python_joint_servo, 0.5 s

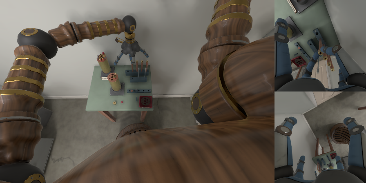R joints 30 107 84 117 72 87 -57, 108 -751 427, 0 0 -100, 0 100 0, 195, tips 0 -110 179, 109 0 179, 0 109 179, -109 0 179. L joints 0 87 -100 80 -91 79 76, 641 -199 190, 0 0 -100, 100 -8 0, 10, tips 0 15 178, 132 0 168, 0 -15 178, -131 0 169. Torso joints 465. Base. Camera 94 -28 827, 39 -16 -91, -37 -93 0
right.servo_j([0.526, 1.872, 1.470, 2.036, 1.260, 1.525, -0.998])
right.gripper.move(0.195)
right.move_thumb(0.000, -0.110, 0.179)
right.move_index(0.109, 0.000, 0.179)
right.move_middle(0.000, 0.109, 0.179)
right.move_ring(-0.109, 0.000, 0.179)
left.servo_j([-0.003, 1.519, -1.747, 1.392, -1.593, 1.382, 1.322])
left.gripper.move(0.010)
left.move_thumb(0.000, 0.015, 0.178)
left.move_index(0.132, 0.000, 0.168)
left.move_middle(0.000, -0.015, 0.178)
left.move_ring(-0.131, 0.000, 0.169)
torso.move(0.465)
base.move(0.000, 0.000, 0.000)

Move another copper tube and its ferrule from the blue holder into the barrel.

right.servo_j([0.526, 1.868, 1.475, 2.038, 1.265, 1.522, -1.000])
left.servo_j([0.012, 1.592, -1.667, 1.423, -1.538, 1.473, 1.311])
left.gripper.move(0.000)
left.move_thumb(0.000, -0.002, 0.168)
left.move_index(0.120, 0.000, 0.175)
left.move_middle(0.000, 0.009, 0.162)
left.move_ring(-0.115, 0.000, 0.177)
torso.move(0.468)
